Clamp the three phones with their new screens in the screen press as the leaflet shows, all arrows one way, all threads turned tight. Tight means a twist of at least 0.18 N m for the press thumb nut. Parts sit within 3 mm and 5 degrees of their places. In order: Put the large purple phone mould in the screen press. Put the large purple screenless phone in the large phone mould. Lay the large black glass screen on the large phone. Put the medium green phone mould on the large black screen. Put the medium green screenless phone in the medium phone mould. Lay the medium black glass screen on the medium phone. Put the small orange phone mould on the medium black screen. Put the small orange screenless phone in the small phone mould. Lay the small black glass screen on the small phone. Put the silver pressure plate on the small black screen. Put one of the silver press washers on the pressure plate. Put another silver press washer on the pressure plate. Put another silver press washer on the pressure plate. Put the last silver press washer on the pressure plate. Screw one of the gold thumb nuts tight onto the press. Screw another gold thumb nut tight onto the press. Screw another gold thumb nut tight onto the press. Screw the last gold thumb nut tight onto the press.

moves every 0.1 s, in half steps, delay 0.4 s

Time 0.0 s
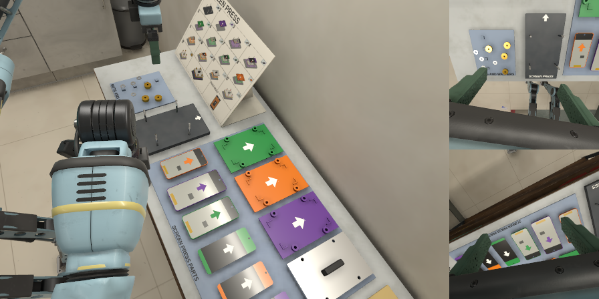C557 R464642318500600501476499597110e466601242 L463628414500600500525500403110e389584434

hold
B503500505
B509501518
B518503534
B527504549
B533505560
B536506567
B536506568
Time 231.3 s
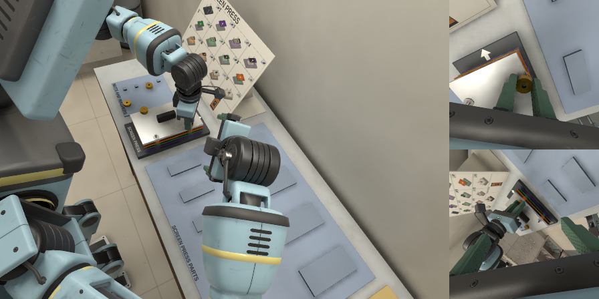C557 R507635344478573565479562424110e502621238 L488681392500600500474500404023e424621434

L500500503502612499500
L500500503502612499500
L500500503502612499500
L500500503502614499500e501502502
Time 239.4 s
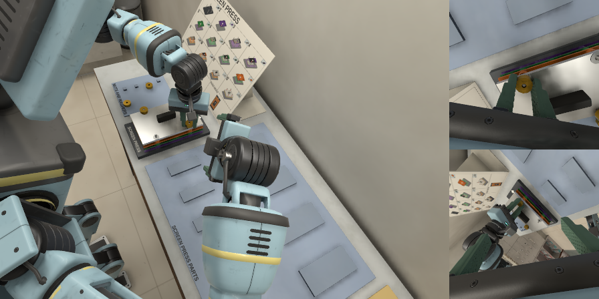C557 R507635344478573565479562424110e502621238 L488681392500600500404500528023e424624434

L501498502500574500500
L501498502500564500500
L500498500500554500500
L498498501500544500504
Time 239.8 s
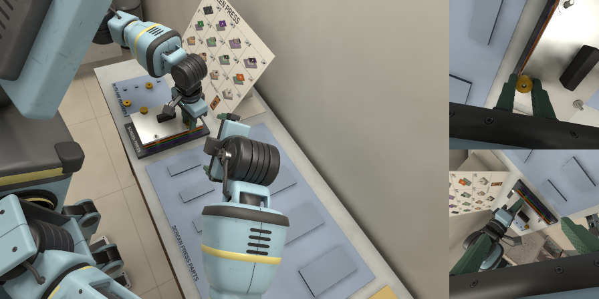C557 R506635345478573565480562424110e502621238 L488681392500600500441500581023e424625434

L498498501500524500500
hold
L498498501500502500500
hold
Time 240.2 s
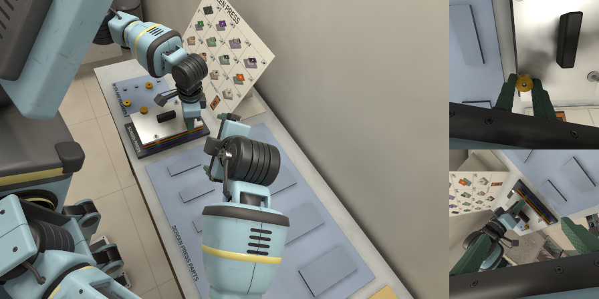C557 R507635345478573565480562424110e502621238 L488681392500600500487500599025e424625434

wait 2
L498498501500500500512
hold
L500500500
hold
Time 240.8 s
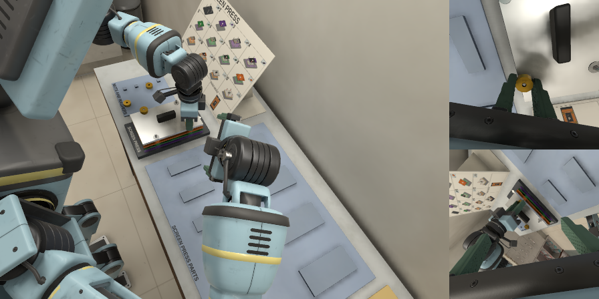C557 R507635344478573565480562424110e502621238 L488681392500600500494500600025e424626434

L502494499
L500482500
L498466501e496474501
L495454504500496500500
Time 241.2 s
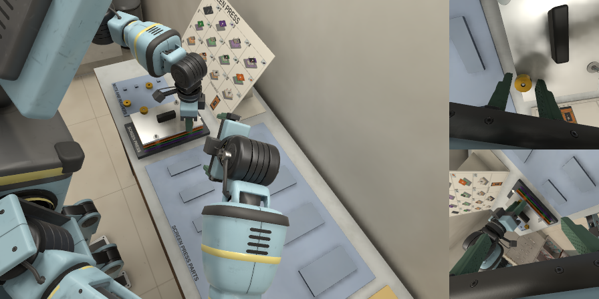C557 R506635345478573565480562424110e502621238 L488681392500600500494500600037e424625434

L492452509500490500500
L486462515500482500500
L483478523500474500500
L478494530500468500500
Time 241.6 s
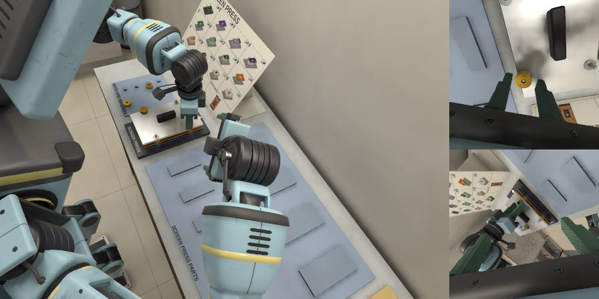C557 R507635345478573565480562424110e502621238 L488677392500600500495500600037e423623434

L475506532500464500500
L474512534500462500500
L472514535501460502500
L472514535501462502500e473500527
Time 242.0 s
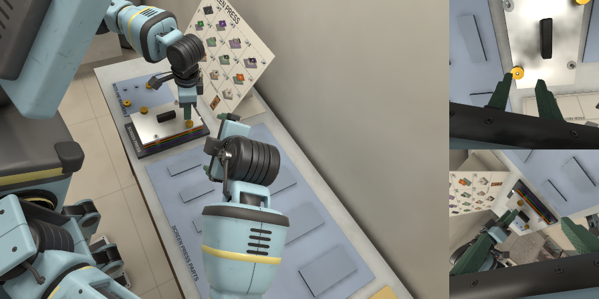C557 R507635344478573565480562424110e502621238 L485669396500600500479500598037e419619438

Re500500500 L475512535500462500500e468498528
L475512535500462500500e470504526
L474508534500462500500e469502525
L471516534498460501500e469508525
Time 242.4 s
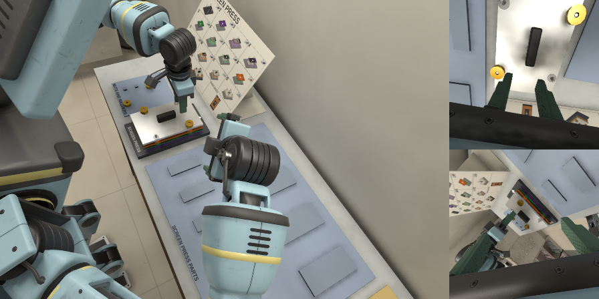C557 R507635345478573565480562424110e502621238 L480671402500600500455500589037e415620443

L474510537500460500500e466504525
L472516535500462500500e469506522
L474512534500462500500e466504522
L472512535500462500500e463500522
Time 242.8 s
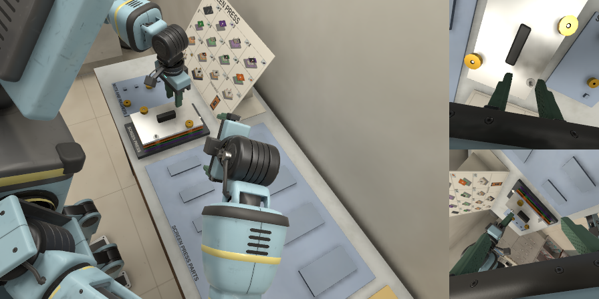C557 R506634345478573565480562424110e502621238 L474674411500600500429500571037e406620450

L472514535500462500500
L474512534500462500500
L474512534498462501500
L474512537500460500500
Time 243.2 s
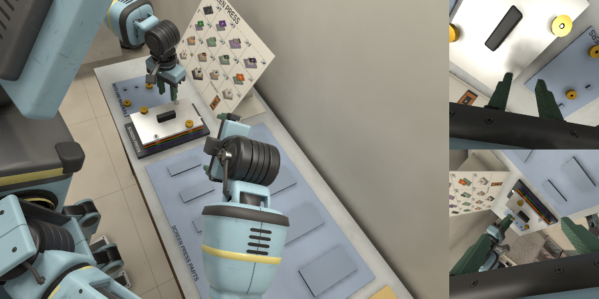C557 R507635345478573565480562424110e502621238 L468676418500600500412500547037e399621455

L474512537500460500500
L474512534500462500500
L474512534500462500500
L474514534500462500500
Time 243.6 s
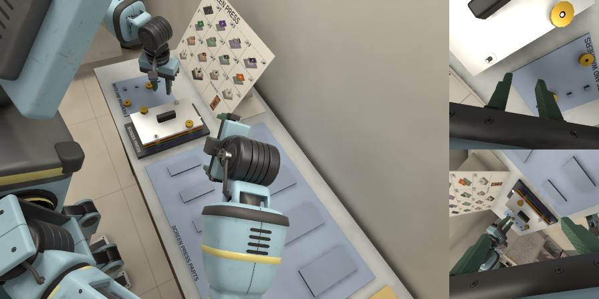C557 R507635344478573565480562424110e502621238 L462679426500600500402500520037e391623459

L472514535500462500500e467500511
L472512535500462500500
L474510534500462500500
L475512532498464501500
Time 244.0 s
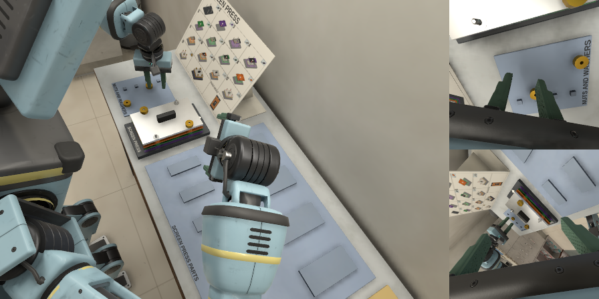C557 R507635345478573565480562424110e502621238 L457682432500600500400500494037e385624462

L480510528500470500500
L486508520500478500500
L491504511500488500500
hold
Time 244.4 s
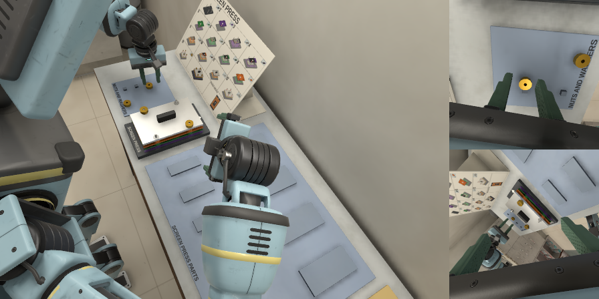C557 R506635344478573565480562424110e502621238 L451684440500600500406501466037e378625464

hold
L502500499500500500500
hold
hold
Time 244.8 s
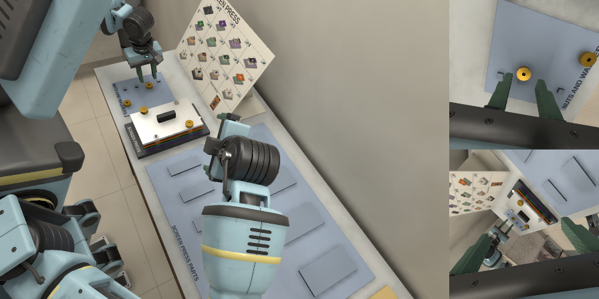C557 R507635345478573565480562424110e502621238 L447686444500600500413500450037e373626465

L500508500
L500518500
L500530500
L500536500
L501534502
L501528502e504504499
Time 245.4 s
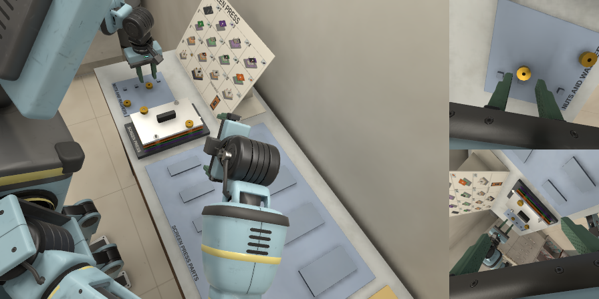C557 R507635344478573565480562424110e502621238 L448687444500600500413500450037e373627465

L500518500
L500508500
hold
hold
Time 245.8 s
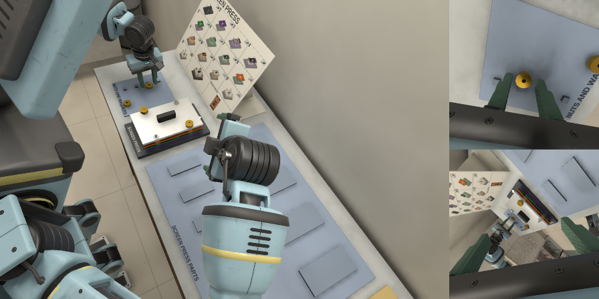C557 R507635345478573565480562424110e502621238 L448693444500600500413500450037e374629465

L500500500500498500494
hold
L500500500500500500494
hold
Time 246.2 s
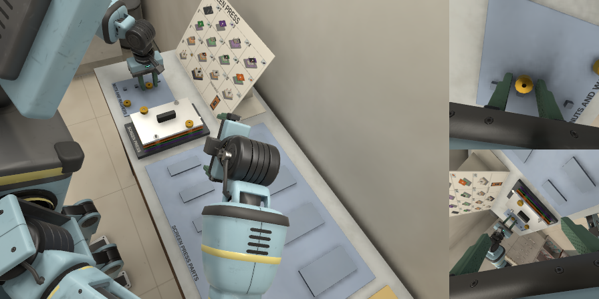C557 R507635345478573565480562424110e502621238 L448696444500600500413500450037e374629465

L500500500500500500494
hold
hold
hold
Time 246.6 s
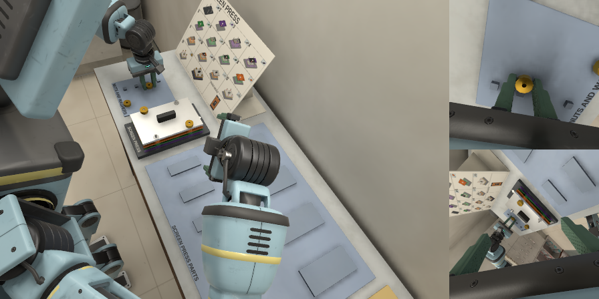C557 R507635345478573565480562424110e502621238 L448696444500600500414500450026e374630465

L502490499
L502480499500496500500
L503468495500490500500
L506464492500484500500
L512466487500478500500
L515474484500472500500
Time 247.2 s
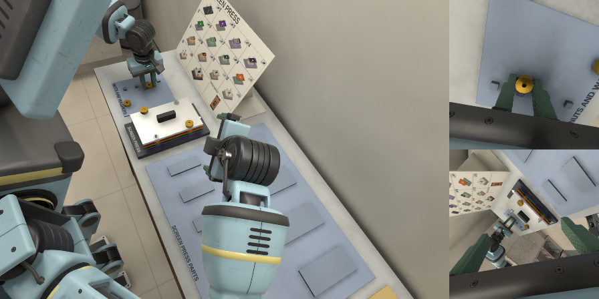C557 R507635345478573565480562424110e502621238 L448695444500600500414500450025e374629465

L518484484500466500500
L518488481500462500500
L518490481500462500500
L518490481500464500500e523488493
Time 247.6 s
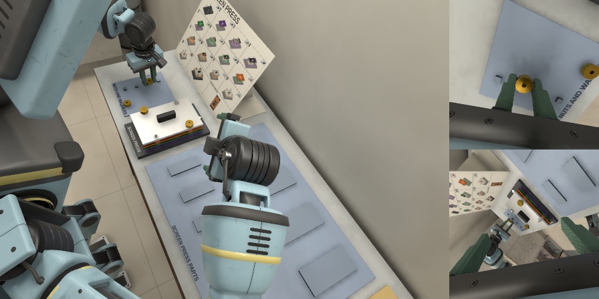C557 R506635345479573565480562424110e502620238 L450688442500600500422500438025e376626464

L518490481498462501500
L518488481500462500500
L518488481500462500500
L520490480499464498500
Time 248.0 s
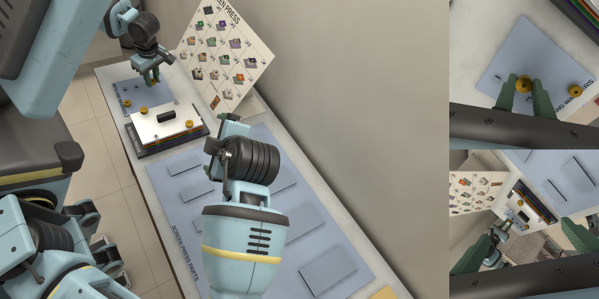C557 R507635345478573565480562424110e502621238 L453685438500600501441501419025e381625463

L518490481499464498500
L517490480500462500500
L518490481500462500500e525486489
L520490480500462500500
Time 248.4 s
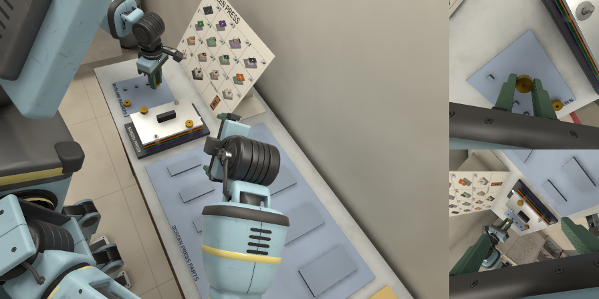C557 R507635345479573565480562424110e502621238 L457683434500600500467500406025e386624461

L518488481500462500500
L517488480500462500500
L518490481500462500500
L518490481500464500500
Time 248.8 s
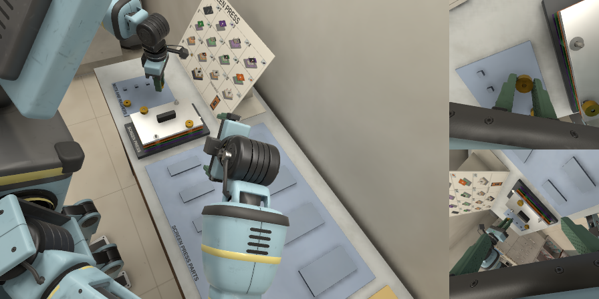C557 R507635345479573565480562424110e502621238 L461681430500600500490500400025e390622460

L518488481499464498500
L518488481499462498500
L518490481500462500500e522486486
L520490480500462500500
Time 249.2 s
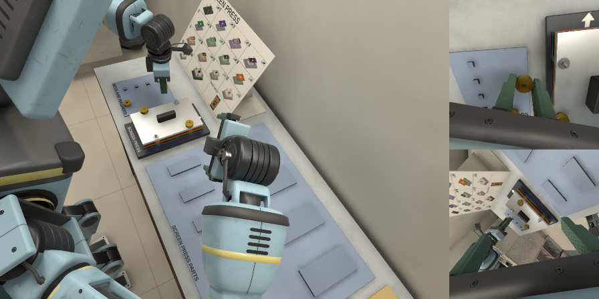C557 R506635345479573565480562424110e502621238 L465679426500600500522500403025e396620457

L518490481500462500500
L517490480500464500500
L518490481500464500500
L518494481500464500500
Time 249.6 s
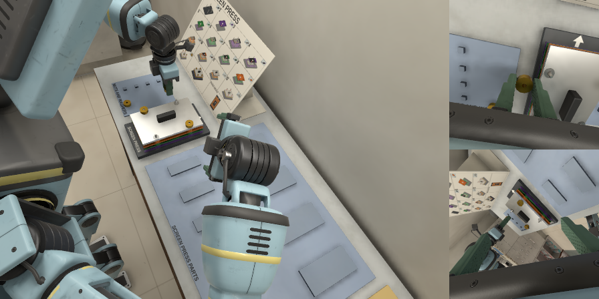C557 R506635345478573565480562424110e502621238 L469676422500600500549500413025e400618454

L514502485500470500500
L511508488499476498500
L508510493499484498500
L505506496500490500500
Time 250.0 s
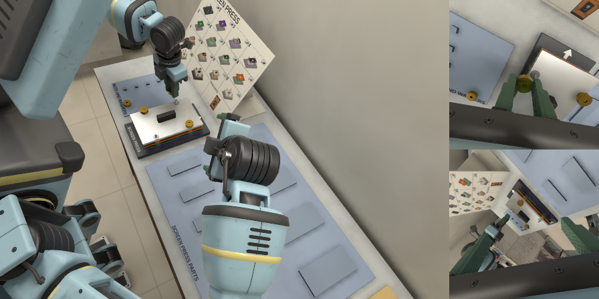C557 R506635345479573565480562424110e502621238 L473674418500600500568500427025e404617452

L503502497
hold
hold
hold
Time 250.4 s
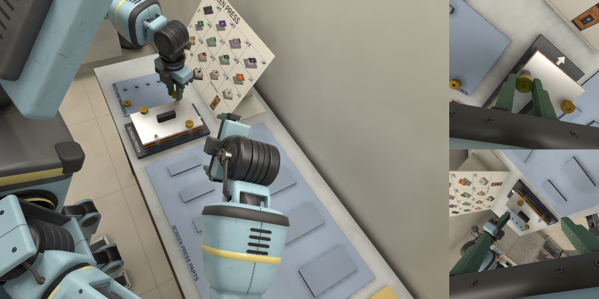C557 R506635345478573565480562424110e502621238 L475676416500600500581500441025e406618450

L500502500
L500504500
L500508500
L500510500
L500512500e500500500
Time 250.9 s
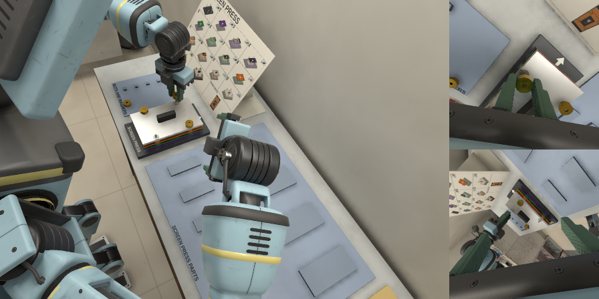C557 R507635345478573565480562424110e502621238 L476676415500600500582500442025e407618450

L500512500e500500500
L499512498e500500500
L500514500e498504501
L500508500
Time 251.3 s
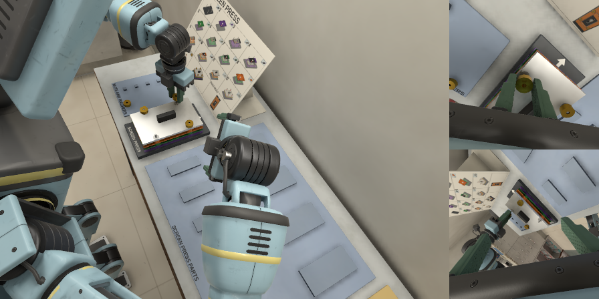C557 R507635345478573565480562424110e502621238 L476678415500600500582500442025e407619450

L500506500
hold
L500502500500506500500
L500502500500544500500
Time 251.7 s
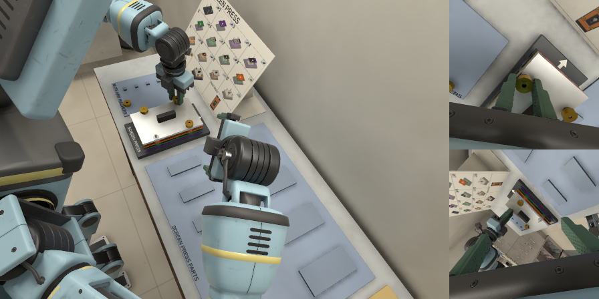C557 R507635345479573565480562424110e502621238 L476680415500600500582500442025e407619450

L500502500500584500500
L500502500501604502500e500504500
L500502500503608500500
L500502500502610499500
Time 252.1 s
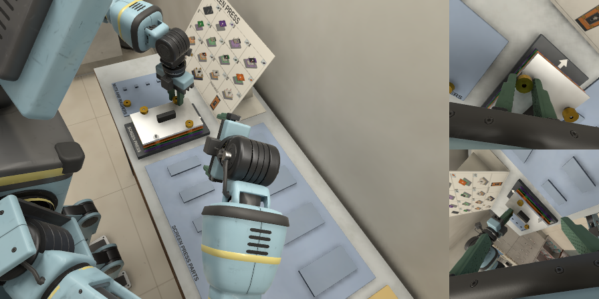C557 R506635344478573565480562424110e502621238 L476680415500600500579500438025e407619450

L500502500500610500500e498504501
L500502500501608502500
L500502500501608502500
L500502500500608500500
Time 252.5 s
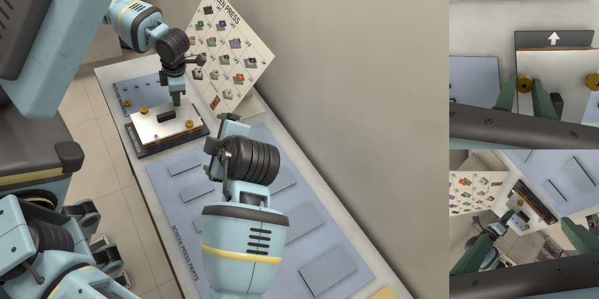C557 R506635345478573565480562424110e502621238 L476680415501600500505500400025e407622450

L500502500500608500500e497504503
L500502500500608500500
L500502500500608500500
L500502500502608499500e500500500
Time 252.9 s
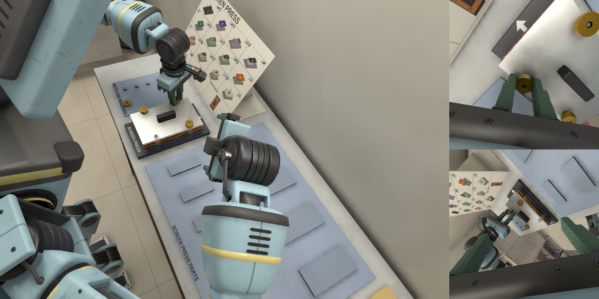C557 R507635345478573565480562424110e502620238 L476680415500600500431500427025e407623450

L500502500502608499500
L500502500502608499500
L500502500500608500500
L499502498501608502500e500502500
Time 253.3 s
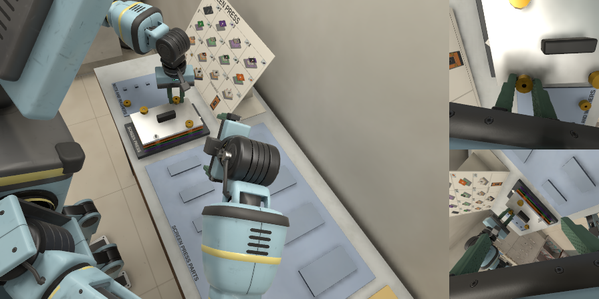C557 R507635344479573565480562424110e502621238 L476680415500600500401500489025e407624450

L499502498500608500500
L499502498500608500500
L498502501500608500500e500502500
L498502501500610500500
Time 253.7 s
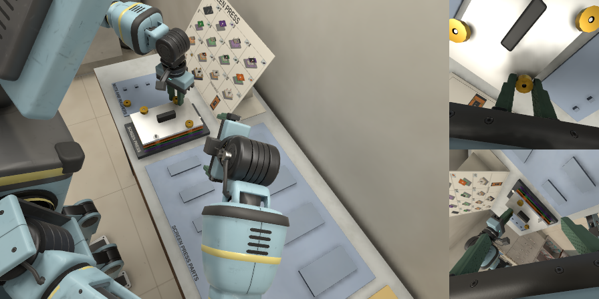C557 R506635345478573565480562424110e502621238 L476680415500600500423500563025e407625450

L498502501501600502500
L498502501501564502500
L498502501500524500500
hold
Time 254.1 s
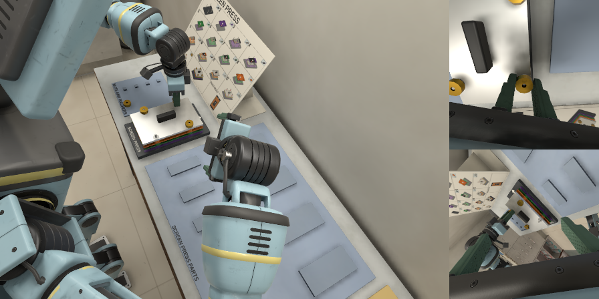C557 R507634345479573565480562424110e502621238 L476681415500600500492500600025e407625450

hold
L498502501500498500510
L498502501500498500507
L500500500
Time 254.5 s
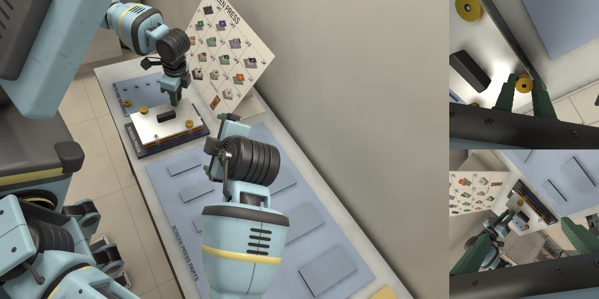C557 R507635344478573565480562424110e502621238 L476681415500600500530500595025e407626450

hold
L502498499500494500500
L500498500500456500500e502490499
L500500500500416500500
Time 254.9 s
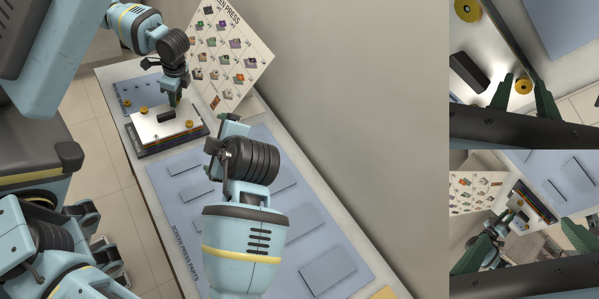C557 R506635345478573565480562424110e502621238 L476681415500600500530500595032e407626451

L500500500500398500500
L500500500500396500500e500498500
L500500500500394500500
L500500500500394500500e502494499
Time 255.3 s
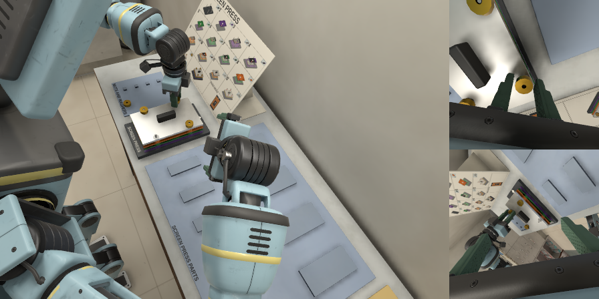C557 R507635345478573565480562424110e502621238 L476681415500600500508500600032e407625450

L500500500500394500500
L500500500500394500500e502494499
L500500500500394500500
L500500500499392498500e502492499
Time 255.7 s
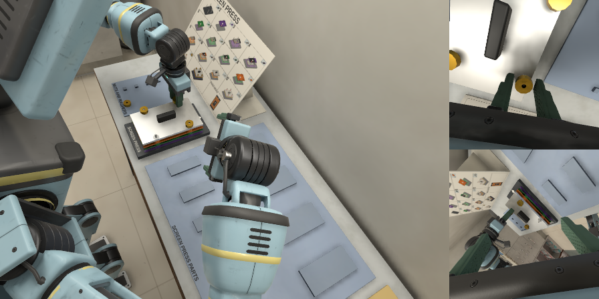C557 R507635345478573565480562424110e502621238 L476681415500600500436500577032e407625450

L500500500499392498500
L500500500500394500500
L500502500498394501500e502496499
L500500500498394501500
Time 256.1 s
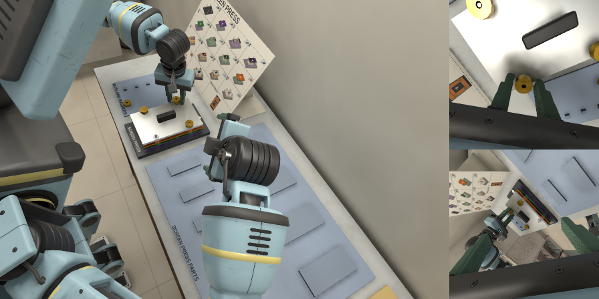C557 R507635345478573565480562424110e502621238 L476681415500600500400500499032e407624450

L498498501500394500500
L500500500500394500500e502496499
L500500500499394498500
L500500500499394498500e502492499
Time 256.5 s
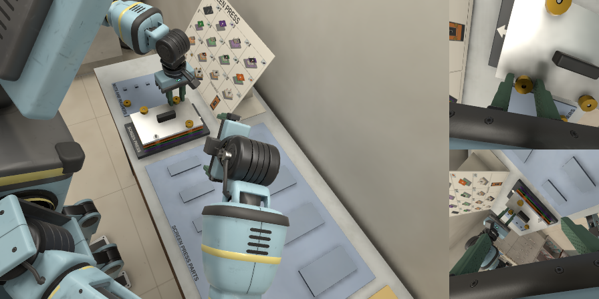C557 R507635345478573565480562424110e502621238 L476681415500600500430500428032e407623450

L500500500500394500500
L500500500500394500500
L500500500500394500500e497492500
L500500500499394498500
